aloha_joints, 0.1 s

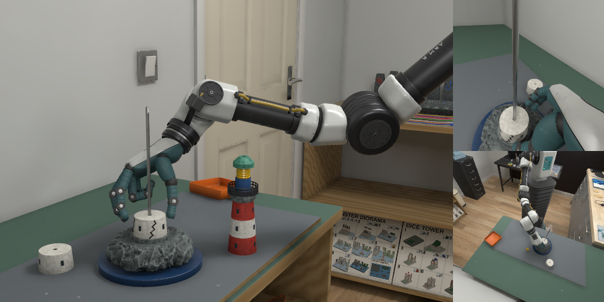R joints 35 21 69 44 -66 7, 625 -317 945, 6 49 -87, 99 -13 0, 64, tips 15 8 125, 24 87 125, 6 86 125, -10 40 66, -22 39 59. Torso joints 432. Base. Camera 764 618 1268, -28 -93 -22, -96 29 1
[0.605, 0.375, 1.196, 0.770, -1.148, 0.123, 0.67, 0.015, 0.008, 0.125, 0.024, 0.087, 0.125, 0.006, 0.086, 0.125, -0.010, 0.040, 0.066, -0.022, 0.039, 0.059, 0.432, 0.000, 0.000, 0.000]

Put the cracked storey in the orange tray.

[0.597, 0.342, 1.213, 0.733, -1.145, 0.141, 0.55, 0.015, 0.012, 0.125, 0.024, 0.084, 0.126, 0.006, 0.084, 0.125, -0.010, 0.040, 0.065, -0.021, 0.039, 0.058, 0.432, 0.000, 0.000, 0.000]
